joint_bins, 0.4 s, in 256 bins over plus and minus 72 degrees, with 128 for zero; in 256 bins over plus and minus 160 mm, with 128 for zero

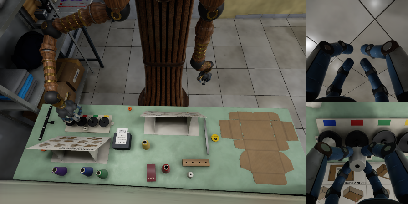R joints 92 77 -113 99 73 -70 -33, 486 -631 903, 0 0 -100, 70 71 0, 31, tips 0 -25 177, 25 0 177, 0 26 177, -25 0 177. L joints 90 -1 50 51 1 -50 -51, -178 441 426, 0 0 -100, 0 -100 0, 30, tips 0 24 178, 25 0 179, 0 -25 179, -25 0 179. Torso joints 474. Base. Camera 908 17 1975, -46 -7 -89, -6 100 -5

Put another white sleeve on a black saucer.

126 122 124 120 124 133 126 21 128 128 128 128 128 128 128 128 128 128 128 128 128 128 128 128 128 128 128 39 128 128 128 128 128 128 128 128 128 128 128 128 129 128 128 128
